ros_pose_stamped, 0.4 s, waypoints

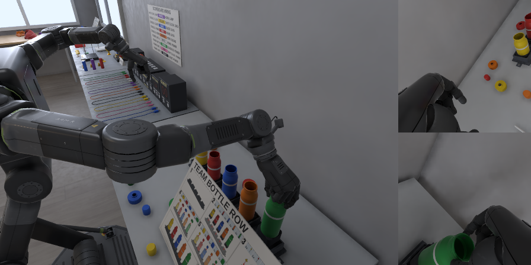R 585 -539 235, -1 -1 -100, 23 -97 0, 23, tips 16 20 124, 15 72 126, 7 45 63, -10 43 56, -22 42 51. L 452 235 352, 0 0 -100, -91 42 0, 29, tips 15 -16 125, 15 -77 125, 7 -44 74, -10 -40 66, -21 -39 60. Base. Camera 203 -801 732, 39 73 -56, 88 -48 -1
right_pose: {position: {x: 0.5849, y: -0.5393, z: 0.2354}, orientation: {x: 0.993, y: 0.114, z: -0.007, w: 0.003}}
right_gripper: {position: 0.0233}
right_thumb: {thumb_x: 0.0158, thumb_y: 0.0201, thumb_z: 0.1243}
right_index: {index_x: 0.0153, index_y: 0.0719, index_z: 0.1257}
right_middle: {middle_x: 0.0065, middle_y: 0.0450, middle_z: 0.0627}
right_ring: {ring_x: -0.0102, ring_y: 0.0426, ring_z: 0.0560}
right_little: {little_x: -0.0220, little_y: 0.0420, little_z: 0.0508}
left_pose: {position: {x: 0.4516, y: 0.2354, z: 0.3523}, orientation: {x: -0.537, y: 0.844, z: -0.001, w: 0.000}}
left_gripper: {position: 0.0293}
left_thumb: {thumb_x: 0.0148, thumb_y: -0.0161, thumb_z: 0.1245}
left_index: {index_x: 0.0149, index_y: -0.0770, index_z: 0.1250}
left_middle: {middle_x: 0.0065, middle_y: -0.0437, middle_z: 0.0740}
left_ring: {ring_x: -0.0098, ring_y: -0.0399, ring_z: 0.0658}
left_little: {little_x: -0.0211, little_y: -0.0389, little_z: 0.0597}
base: {forward: 0.0000, left: 0.0000, turn_left: 0.000}

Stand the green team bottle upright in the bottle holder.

right_pose: {position: {x: 0.5861, y: -0.5388, z: 0.2066}, orientation: {x: 0.994, y: 0.112, z: -0.010, w: 0.006}}
right_gripper: {position: 0.0090}
right_thumb: {thumb_x: 0.0177, thumb_y: 0.0427, thumb_z: 0.1185}
right_index: {index_x: 0.0181, index_y: 0.0487, index_z: 0.1186}
right_middle: {middle_x: 0.0066, middle_y: 0.0451, middle_z: 0.0627}
right_ring: {ring_x: -0.0107, ring_y: 0.0421, ring_z: 0.0566}
right_little: {little_x: -0.0216, little_y: 0.0420, little_z: 0.0507}
left_pose: {position: {x: 0.4518, y: 0.2363, z: 0.3520}, orientation: {x: -0.537, y: 0.844, z: -0.002, w: 0.000}}
left_gripper: {position: 0.0289}
left_thumb: {thumb_x: 0.0142, thumb_y: -0.0162, thumb_z: 0.1245}
left_middle: {middle_x: 0.0065, middle_y: -0.0437, middle_z: 0.0741}
left_ring: {ring_x: -0.0099, ring_y: -0.0411, ring_z: 0.0646}
left_little: {little_x: -0.0209, little_y: -0.0389, little_z: 0.0598}
base: {forward: -0.0003, left: 0.0002, turn_left: 0.000}
